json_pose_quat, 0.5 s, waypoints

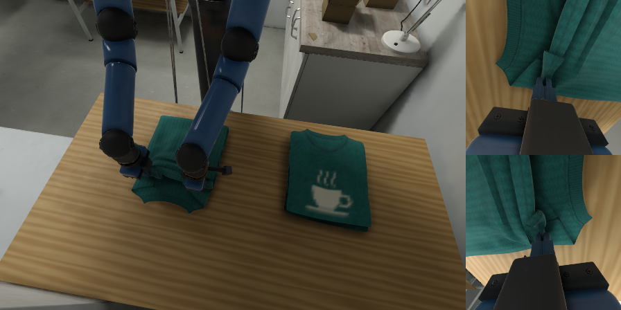R 533 -83 40, -13 0 -99, 99 0 -13, 4. L 536 111 41, -13 -1 -99, -99 -1 13, 5. Base. Camera 840 251 787, -50 -7 -86, -19 98 3
{"right": {"position": [0.533, -0.083, 0.040], "rotation": [0.048, -0.707, -0.704, 0.047], "gripper": 0.004}, "left": {"position": [0.536, 0.111, 0.041], "rotation": [0.047, 0.708, -0.703, -0.043], "gripper": 0.005}, "base": [0.000, 0.000, 0.000]}

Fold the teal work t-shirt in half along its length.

{"right": {"position": [0.548, -0.085, 0.040], "gripper": 0.000}, "left": {"position": [0.551, 0.114, 0.039], "gripper": 0.000}}
